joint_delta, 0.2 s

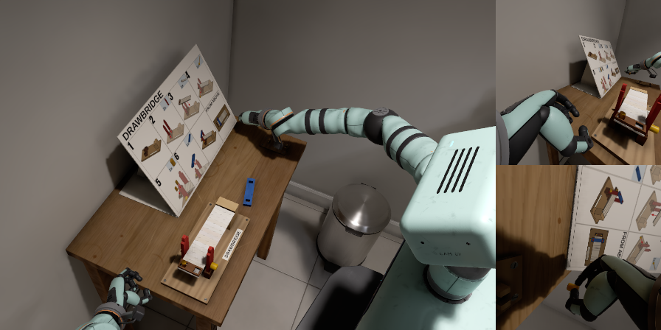R joints 52 54 -68 57 19 -30 31, 656 -466 846, 36 -66 -66, 88 48 0, 2, tips 15 27 90, 15 47 92, 5 37 57. L joints 26 42 -20 89 108 -63 24, 501 174 906, -23 -71 -67, -95 32 -2, 11, tips 15 -23 90, 14 -56 92, 5 -37 62. Torso joints 290. Base. Camera 145 404 1842, 31 -55 -78, -81 -58 8

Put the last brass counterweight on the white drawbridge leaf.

R515551480608543461498498t500503499i500497498m500500500 L500501500501500500501500t500500500i500501500m500500499 B500500500
